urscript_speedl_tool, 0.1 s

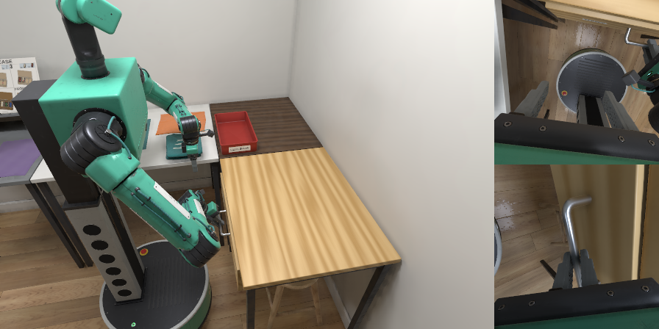R -130 1027 872, 56 82 10, 81 -57 15, 12. L -248 816 1055, 1 100 2, 18 2 -98, 82. Base. Camera 1739, 0 62 79, 100 1 0

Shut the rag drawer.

speedl(in_tool([-0.002, 0.019, 0.013, 0.00, 0.00, 0.00]), a=5) # right
rq_move(254) # right
speedl(in_tool([0.000, 0.000, 0.000, 0.00, 0.00, 0.00]), a=5) # left
rq_move(65) # left
set_base([0.000, 0.000, 0.00])
